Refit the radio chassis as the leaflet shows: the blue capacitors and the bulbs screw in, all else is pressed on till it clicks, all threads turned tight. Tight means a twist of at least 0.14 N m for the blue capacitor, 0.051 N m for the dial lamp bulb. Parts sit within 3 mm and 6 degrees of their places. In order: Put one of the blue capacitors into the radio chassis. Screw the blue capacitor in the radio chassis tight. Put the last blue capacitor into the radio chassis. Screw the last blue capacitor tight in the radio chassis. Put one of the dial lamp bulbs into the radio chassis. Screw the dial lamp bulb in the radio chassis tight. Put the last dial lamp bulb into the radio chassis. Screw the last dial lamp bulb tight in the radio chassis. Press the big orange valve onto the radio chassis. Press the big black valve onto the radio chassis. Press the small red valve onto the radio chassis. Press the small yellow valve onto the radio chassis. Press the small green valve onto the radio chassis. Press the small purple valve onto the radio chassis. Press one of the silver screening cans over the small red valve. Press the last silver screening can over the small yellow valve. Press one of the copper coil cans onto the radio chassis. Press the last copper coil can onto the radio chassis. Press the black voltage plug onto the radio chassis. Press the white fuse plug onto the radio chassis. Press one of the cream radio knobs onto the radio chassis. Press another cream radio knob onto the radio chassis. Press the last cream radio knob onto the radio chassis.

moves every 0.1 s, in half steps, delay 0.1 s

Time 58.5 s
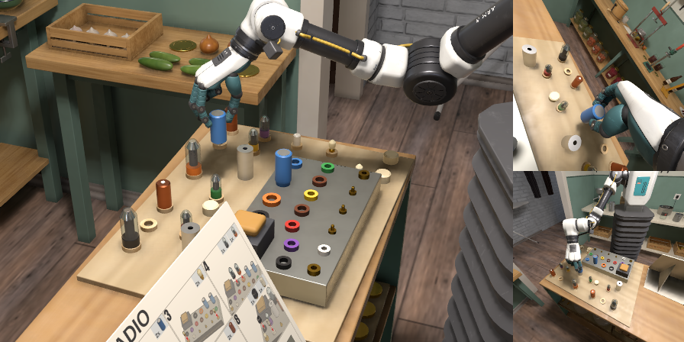C532 R485674590500600500403500475024t515527624i524567625m507566625r490543556l478542551e583644581

R533500533500496500500
R521504520
R512504511500498500500
hold
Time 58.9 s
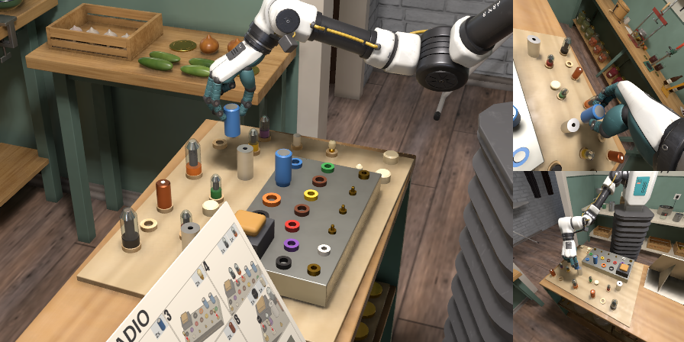C532 R489675595500600500404500473024t515527624i524567625m507566625r490543556l478542551e588643587

hold
hold
B499500500
B492504500
B478510500
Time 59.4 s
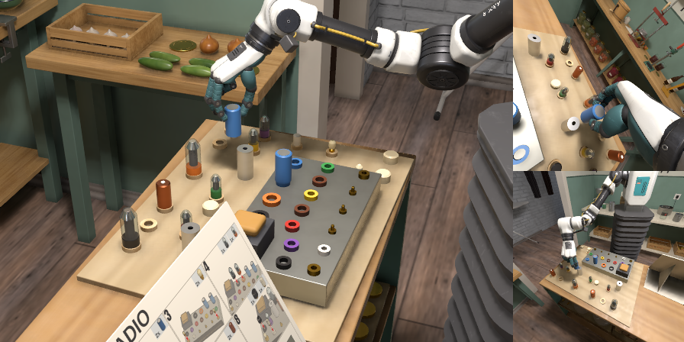C532 R489675595500600500404500472024t515527624i524567625m507566625r490543556l478542551e590643587

B463516500
B453520500
B450521499
B452521499
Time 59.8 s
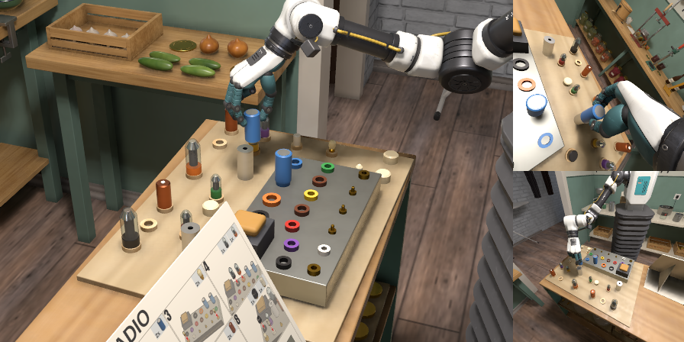C532 R506675589500600500404500472024t515527624i524567625m507566625r490543556l478542551e609643581

B461517500
B474511500
Rt502517496m499492497
hold
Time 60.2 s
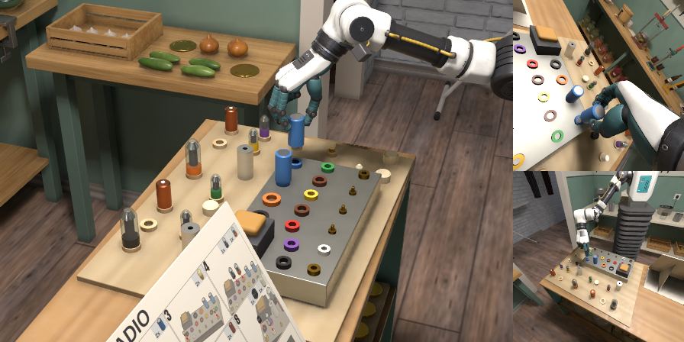C532 R522674583499600500404499473024t515527624i524567625m507566625r490543556l478542551e618643575

hold
hold
hold
hold
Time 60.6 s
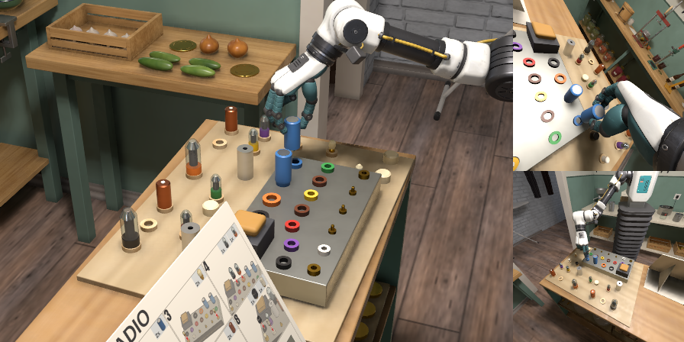C532 R518676584500600500404500473024t515527624i524567625m506566625r490543556l478542551e619643576

hold
hold
hold
R499502497
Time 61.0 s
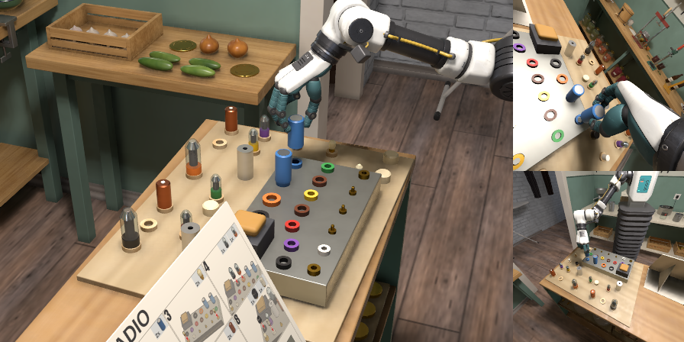C532 R520675584500600500404500473024t515527624i524567625m506566625r490543556l478542551e619643576

R501506498
R504514497
R504518497
R502516496500502500500
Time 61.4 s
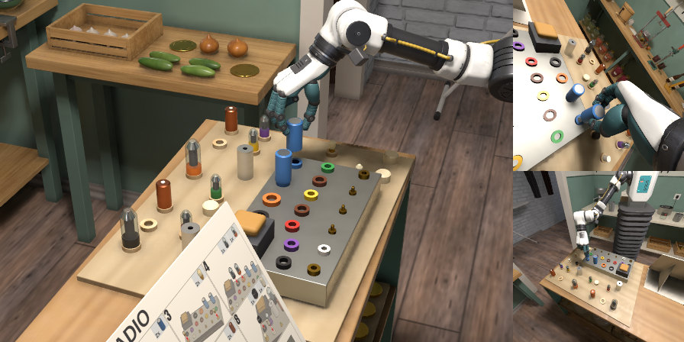C532 R520678584500600500404500473024t515527624i524567625m506566625r490543556l478542551e619644575

R501510498
hold
hold
R502496496
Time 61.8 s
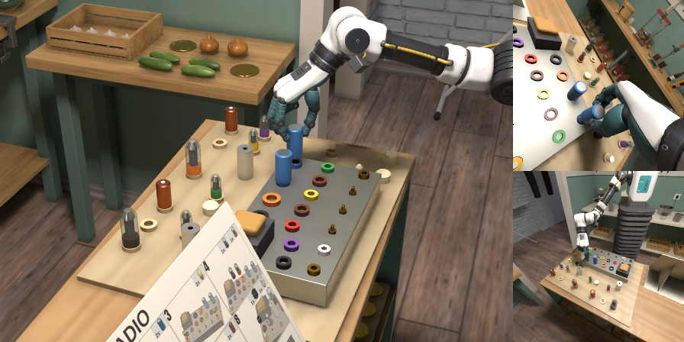C532 R520680584500600500404500473024t515527624i524567625m506566625r490543556l478542551e619644574

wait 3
R503500499499500502500
R504506500
R506508501497500501500
R506506501497500501500
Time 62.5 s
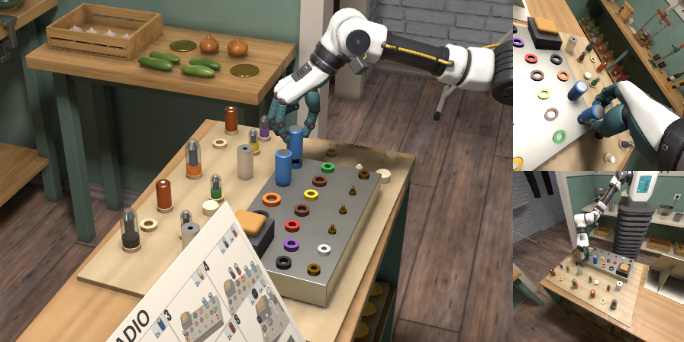C532 R520681584500600499404499473024t515527624i524567625m506566625r490543556l478542551e620644575

R504506500
R503506499
R501506498
R501504498
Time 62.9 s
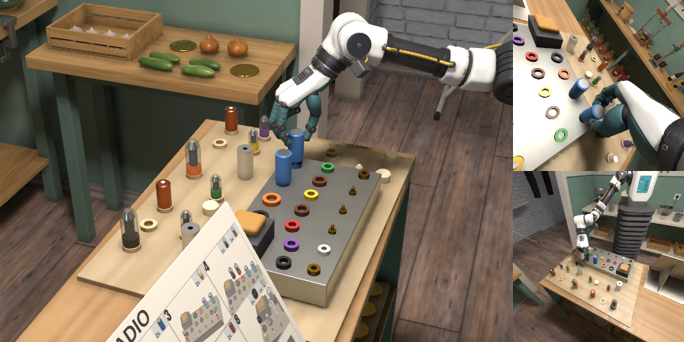C532 R520683584499600498404499473024t515527624i524567625m506566625r490543556l478542551e621644575

hold
hold
R500502496503514499500
R500502496504534497500
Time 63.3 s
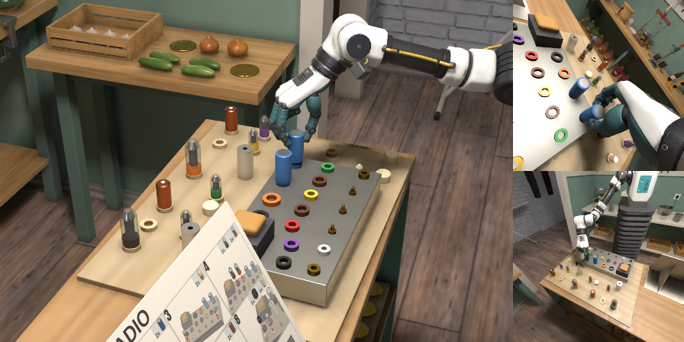C532 R520683584499600498404499473024t516527624i524567625m506566625r490543556l478542551e621644575

R500502496504566497500
R500502496501592498500
R500502496500608500500
R499502497500612500500
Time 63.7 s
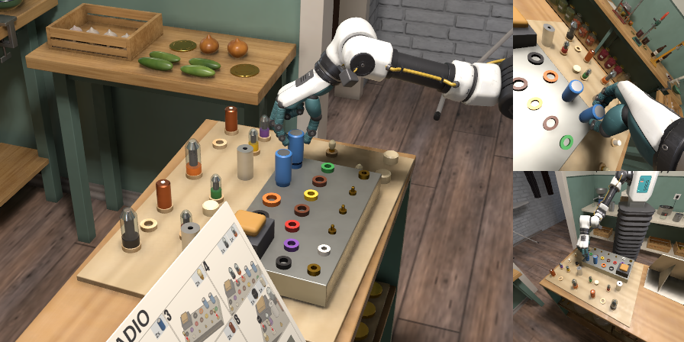C532 R520683584500600500402500520024t515527624i524567625m506565625r490543556l478542551e621652563

R499502497501616498500
R499502497501616498500t502517495m501494498
R499502497503616499500
R498502499503616499500
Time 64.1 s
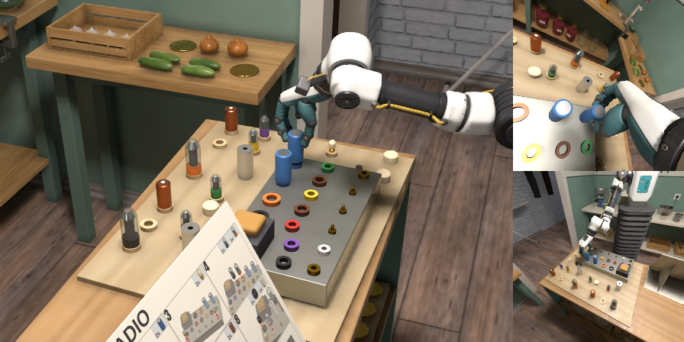C532 R521683584500600499435501576024t514527625i524566625m506565625r490543556l478542551e614653550

R498502499501616498500
R498502499501616498500
R499500497501602498500
R499500497501588498500t506518495
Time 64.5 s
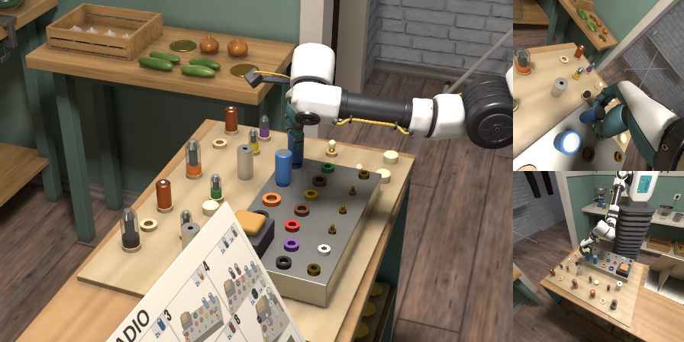C532 R520684584500600500516501599024t512526624i524565625m507565625r490543556l478542551e593641540

R498500499501578498500
R500500500500566500500
R500498500500552500500t508518495i498493498m499493498
R500494500500532500500
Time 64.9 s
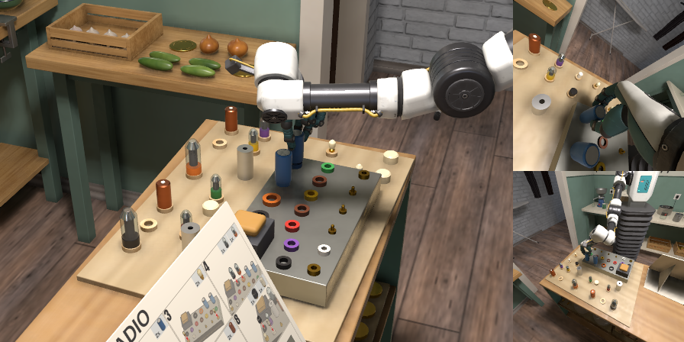C532 R520684584500600500560500580024t512527624i524566625m507566625r490543556l478542551e580625539

R500490500
hold
hold
Rt505515496m500494498
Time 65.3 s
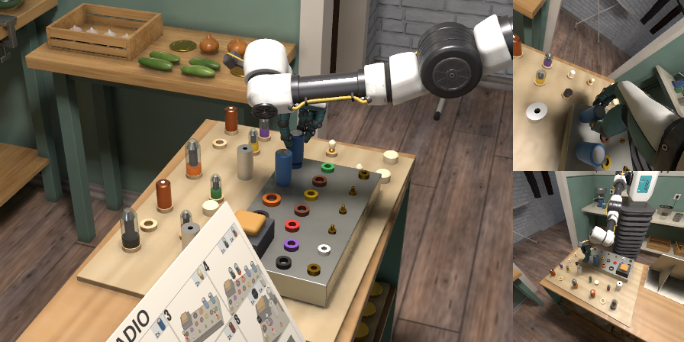C532 R520683584501600499567500574024t514527624i523566625m505566625r490543556l478542551e578622539

R500494500502498501500t502506499i500497499m500498499
R500494500502486501500t500499500i500501500m500501500
R500494500501468503500t500497500i500503500m500503500
R500494500499448502500t500496500i500505500m500505500
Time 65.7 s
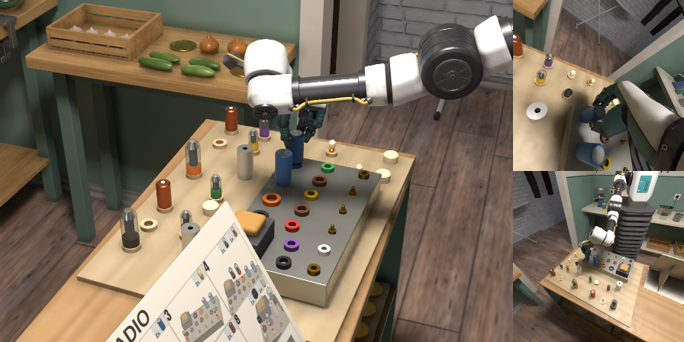C532 R520683584501600500565500576026t514526624i524567625m505567625r490543556l478542551e579624539

R503494499500430500500i500504500
R504496497500420500500t500498500i500502500r500499501l500500501
R505498496502406501500m501501500r500498504l501498503
R504496497502392501500t501499500m501501500l501497504
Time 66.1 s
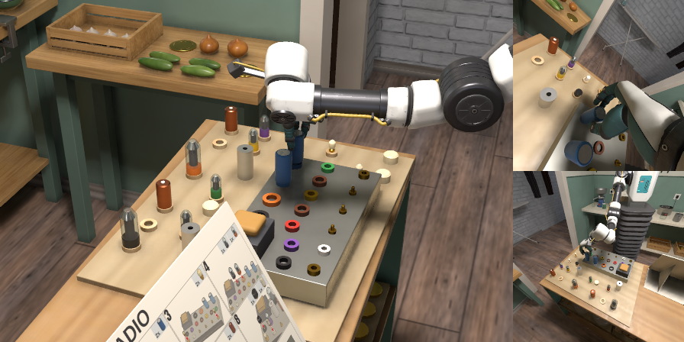C532 R520683584501600499521501598034t514522624i524572625m505571625r490542556l478542551e595643540

R504496497500382500500r500499506l500499503
R503496499500380500500l500500502
R503496499499380502500i500501500r500500502l500500502
R502496501499378502500r500500502
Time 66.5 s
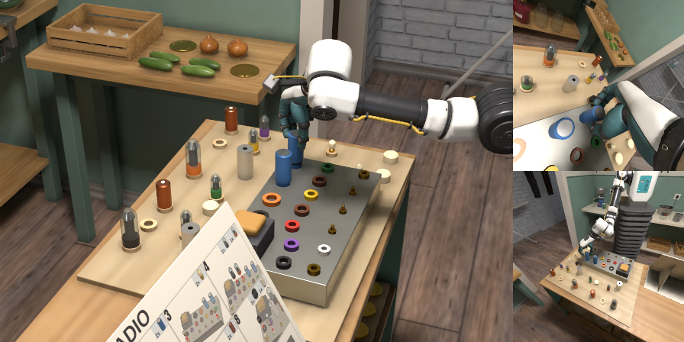C532 R520683584501600500446500584035t515521624i524572625m506572625r490541563l478540555e612653549

R501496498499378502500r500500502l500500502
R501496498499380502500
R501496498497386501500r500500502l501500502
R500494500497392501500
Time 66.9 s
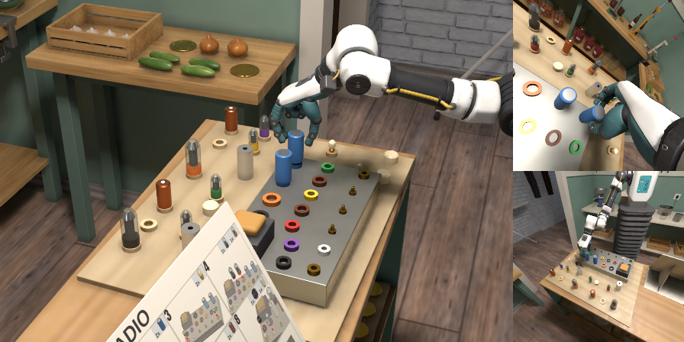C532 R520683584501600501402500519036t515521624i524573625m506572625r490541564l478540558e621650567

R501496498497396501500r500499501
R501496498497398501500l500500501
R500494500497400501500
R500494500498402499500
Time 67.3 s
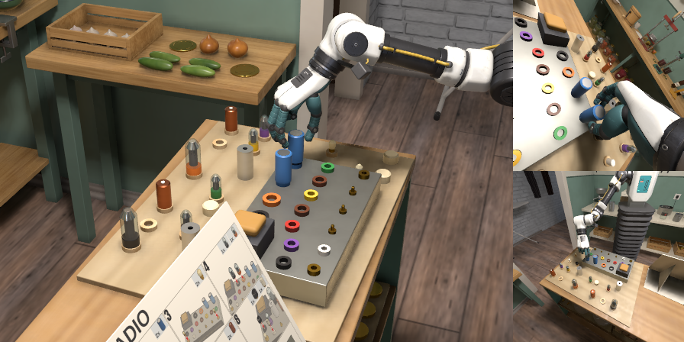C532 R520683584500600501413501451036t515521624i524573625m506572625r490540566l479539559e615641575

R500494500498404499500t500504500i500497500m500497500
R500496496498420499500t500505500i500496500m500495500
R500494496497442501500i500496500
R502496496500468500500t500504500i500496500m500495500
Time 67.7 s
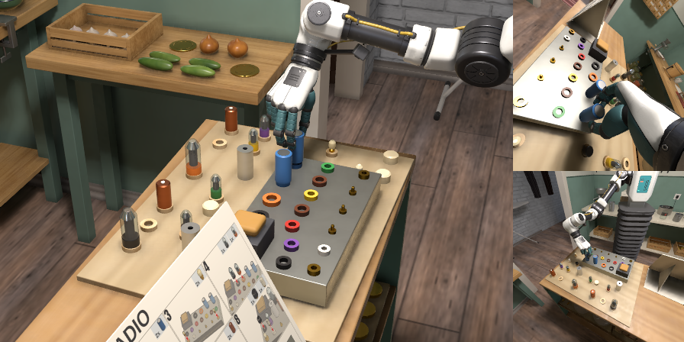C532 R520683584500600500450500413031t515524624i524570625m506570625r490540566l479539559e601632572

R504494497500486500500t500499500i500496500m500495500
Ri500501500m500495500
Rt500503500i500499500m500499500
Rt501511498i499496499m500497498r500500499l500500499
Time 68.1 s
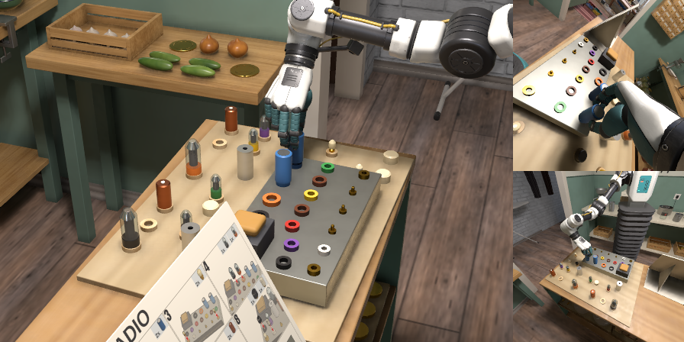C532 R520683584500600500463500407028t515524625i524568625m506565626r490540566l479539559e595628570

Rt501514497i499494499m500495498r500500497l501500497
Rm500494498
Rt501512497i500493499m500493498r500500497
Rt501512497r500500497l500500498
R505496496i499493498m500493497l500500498
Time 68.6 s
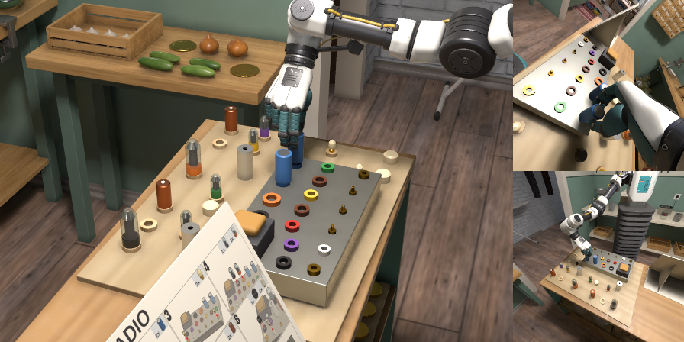C532 R520683584500600500463500407024t515527624i524568626m506565625r490540563l479539556e595628570

Rt501513497r500500497l500500498
Rr500500497l501501498
Rt502516496i499493498l500501498
Rt502518495i499492498m500492497r500501498l500501498
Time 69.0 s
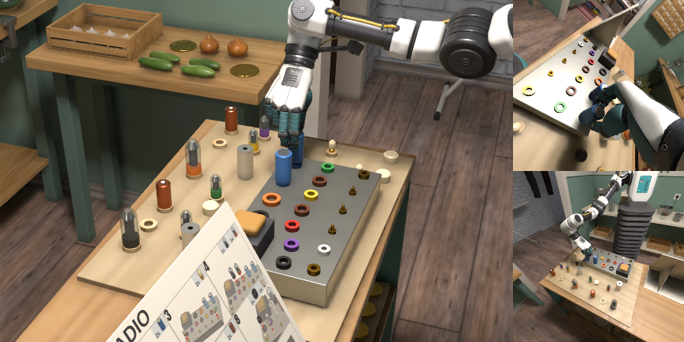C532 R520683584500600500463500407024t515526624i523567625m506564625r490540559l479540553e595628570

Rr500501498l500501498
R505494496500504500500
R504494497500518500500r500501499l500501499
R505496498500540500500
R505496498502568501500
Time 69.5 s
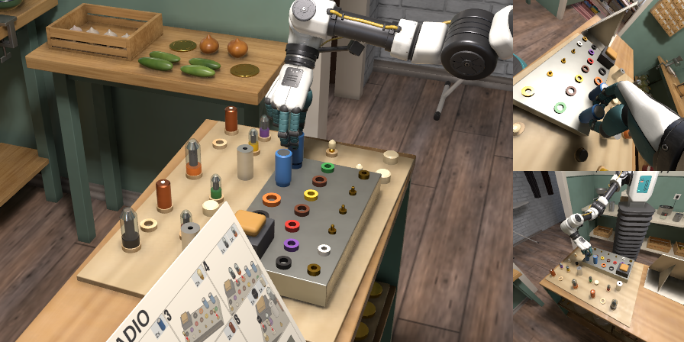C532 R520683584500600500459500409024t514527624i524567625m507564625r490541557l479541551e597630571

R506494496502586501500m499492497r499502499
R505494496500596500500
R503496495499600502500
R503496495499602502500
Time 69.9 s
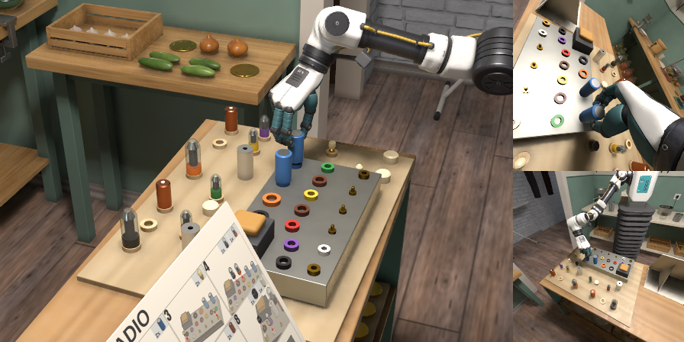C532 R520683584500600501420501440024t513527624i524567625m506565625r490543556l478542551e613640575

R503494495499604502500t505517495
R500494496500606500500
R500494496500612500500
R500494496502616501500
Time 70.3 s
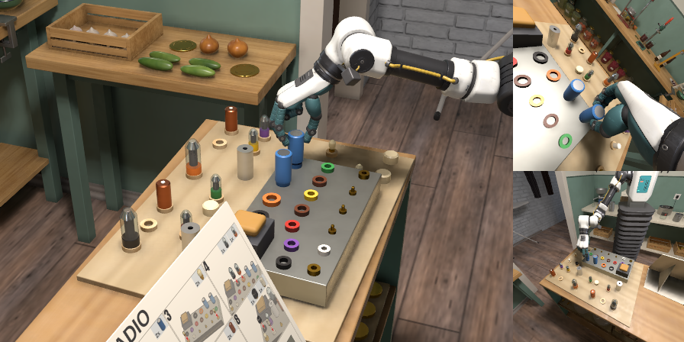C532 R520683584500600499400500505024t514527624i524567625m506565625r490543556l478542551e622649569

R498494495503622499500
R498494495503622499500
R498494495501622498500
R497494496503620499500
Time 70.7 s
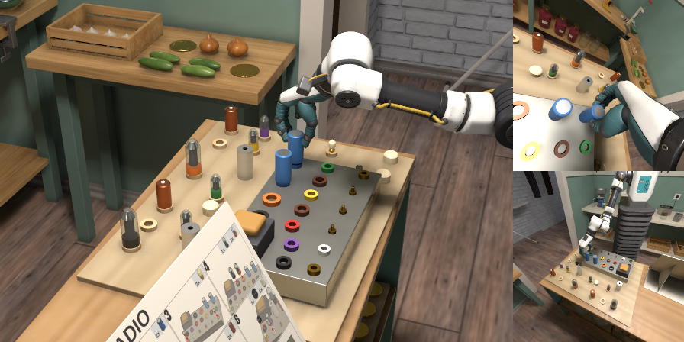C532 R521683584500600499434501575024t514527624i524567625m506565625r490543556l478542551e614653551

R497494496501622498500
R497494496503618499500
R496492498501606498500
R496492498501590498500
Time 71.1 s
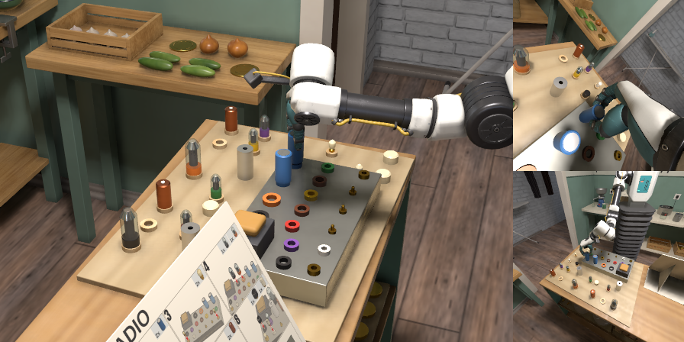C532 R521684584500600499508501600024t514527624i523567625m506564625r490543556l478542551e597645540

R496494498500580500500
R498492499502566501500
R498492499502548501500t504513497i499494499m500494498
R498494499500526500500t501504500i500498500m500498500
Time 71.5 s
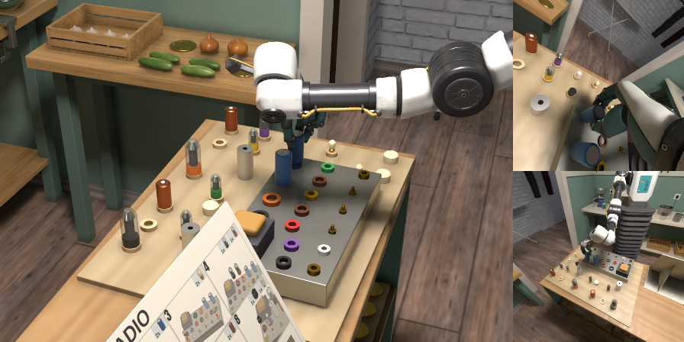C532 R521684583500600500562500579024t513527624i523567625m506565625r490543556l478542551e580625539

R498494499500506500500t500498500i500501500m500501500
R500496500500484500500t501496500i500503500m500503500
R500496500499466502500t501495500i500505500m500504500
R501496498500446500500
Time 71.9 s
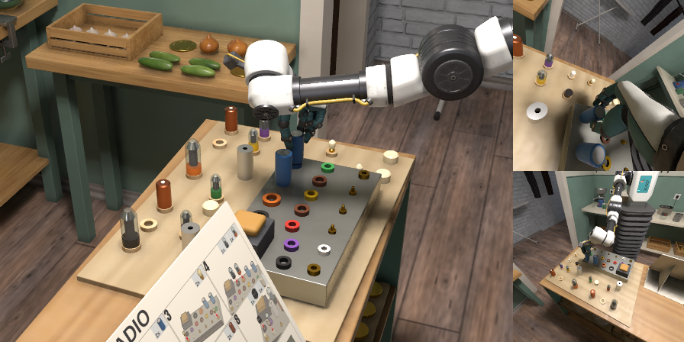C532 R520684584500600500562500578030t513523624i523569625m505568626r490543556l478542551e582628539

R502494496500430500500t500498500i500501500
R505496496500418500500t501500500m500503500r500499502l500500502
R505496496500404500500t502500500i500500499r500498506l501498505
R504496497500390500500i500501500m501502499r500499504l500499503
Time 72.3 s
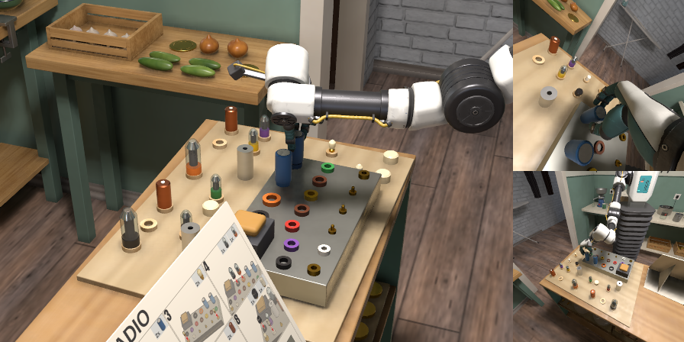C532 R520683584500600500520500598035t513521624i523571625m505571626r490542557l478542552e596644540

R503496499500380500500r500499503l501498505
R502496501501378503500r500498503l500499504
R501496498501378503500r500498504
R501496498499380502500
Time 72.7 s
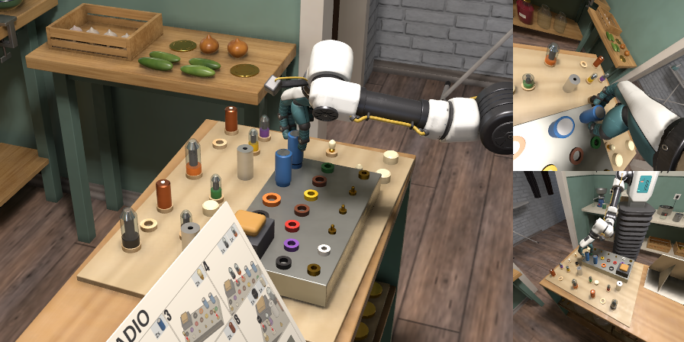C532 R520684584501600500452500588036t514521624i523572625m506572625r490540562l479539557e609652546

R501494498499380502500r500500502l501500501
R501494498497382501500r500501501
R501496498497386501500r500501501
R501496498497392501500r500501501
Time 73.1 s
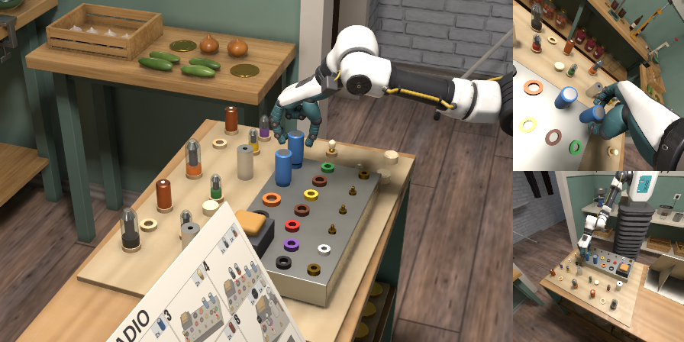C532 R520683584501600501402500517036t515521624i523572626m506572625r490540565l479539559e621650567

R501496498497396501500
R499494497497398501500
R500494500498400499500
R500494500498402499500
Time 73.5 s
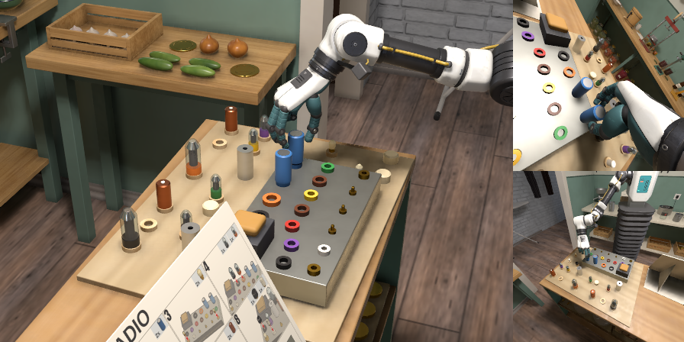C532 R520684584500600501414501450036t515521624i523572626m506572625r490540566l479539559e614641575

R500494500498406499500t500505500i500495500m500496500
R499494497497422501500
R501494494497444501500t500505500i500495500m500496500
R505494496500470500500t500501500i500494500m500496500
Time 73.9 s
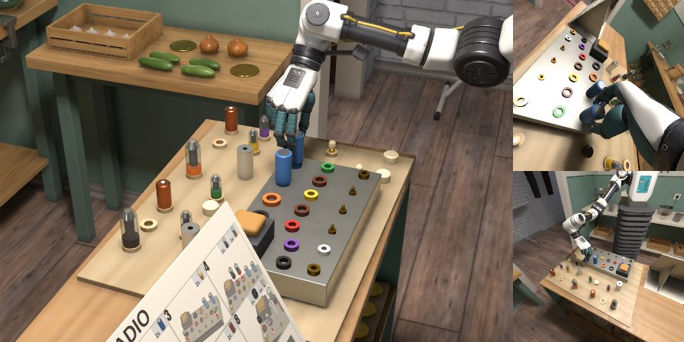C532 R520684584500600500451500413030t515524624i524569626m506569625r490540566l479539559e600632572

Rt500499500i500499500m500496501
Rm500496501
Rt500502500i500498500m499500500
Rt501509498i500494498m500498498r500500499
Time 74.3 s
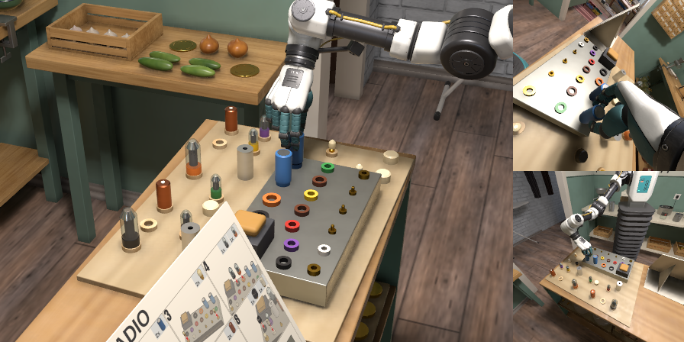C532 R520684584500600500463500407028t515523625i524567626m506566626r490540566l479539559e596628570

Rt501514497i499491498m500495497r500500497l500500497
Rm500494498
R503496499500506500500r500500497
R503496499500520500500r500500497l501501498
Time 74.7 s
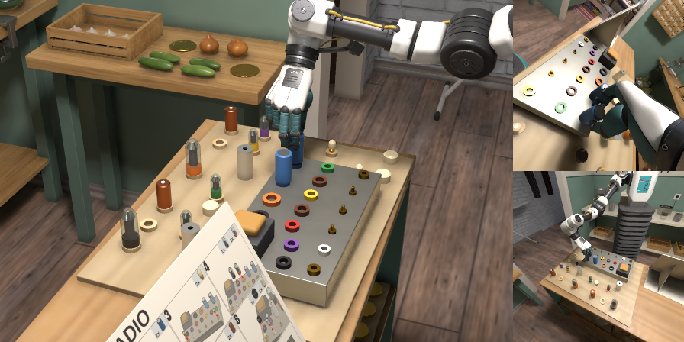C532 R520684584500600500463500407025t515525624i524566626m506565625r490540563l479539557e595628570

R503496499502542501500l501501498
R503496499502568501500t501514497i499491498m500494498r500500497l501501498
R503496499500588500500t502516496r500500497l500500498
R504496497499596502500t502517495i498490497m500493497l500500498
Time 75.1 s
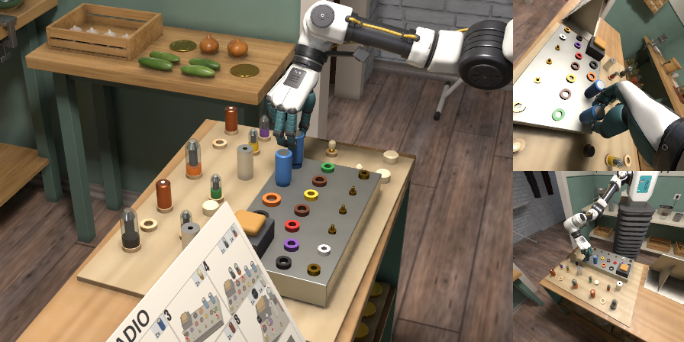C532 R520684584500600501435501424025t514526624i524566626m506565625r490540560l479540554e605635573

R504496497499600502500r500501497l500500498
R502496496500602500500t502515496l500501498
R502496496500604500500t503516496i498489497
R502496496502606501500r500501499l500501499
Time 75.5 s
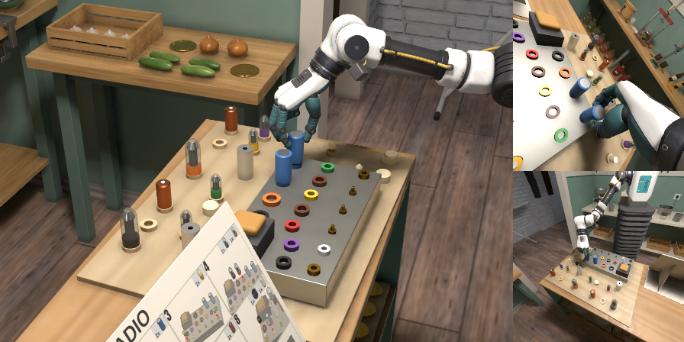C532 R520684584500600500402500481024t514526624i524565626m506565625r490541557l478541552e620645573

R502496496502612501500r499502499
R501496498501618498500
R499496497501620498500
R499496497501622498500
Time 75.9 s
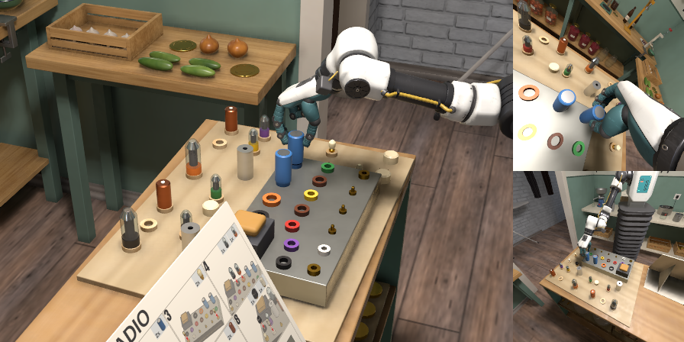C532 R520684584500600499421500562024t514525624i524565626m506565625r490542556l478542551e617654554

R500496496501622498500
R502496496501622498500
R500496496501620498500
R500496496501616498500
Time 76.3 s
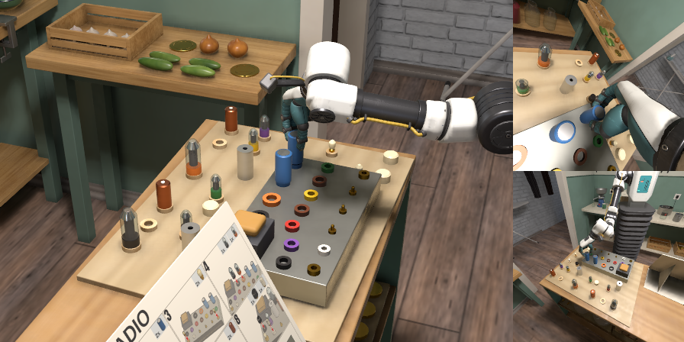C532 R520684584499600500490500600024t513525624i524565626m506565625r490543556l478542551e601648542

R500494496501604498500t505518495i499491497m500494498
R499494497499590497500
R499494497499578497500
R499494497499562497500
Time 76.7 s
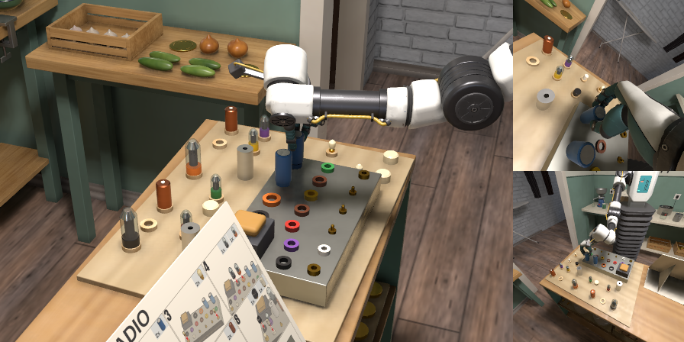C532 R520684584500600500551500586024t512526624i524565625m506566625r490543556l478542551e585632539

R502494496498544499500t505511498i499494499m500495499
R502494496498524499500t501502500i500498500m500499500
R501496498498504499500t500498500i500501500m500501500
R501496498498484499500t500496500i500503500m500503500
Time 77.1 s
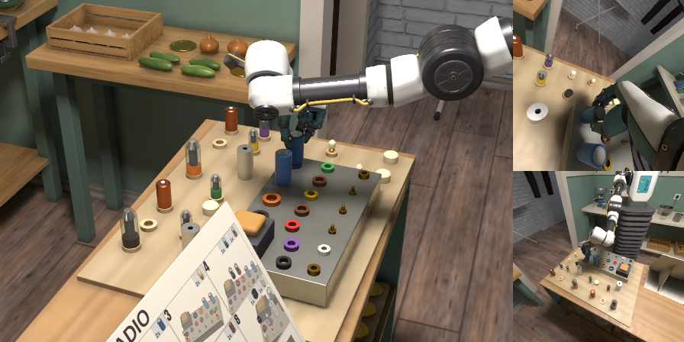C532 R520684584500600500567500574026t512525624i524565626m506566625r490543556l478542551e579623539

R502498496498464499500t501495500i500507500m500505500r500500501l500500501
R503496495500444500500t502496500m500505500r500500503l501498503
R505496494500428500500t502499500i499504500r500499503l500499503
R505496496500416500500m500501500r500498507l501498505
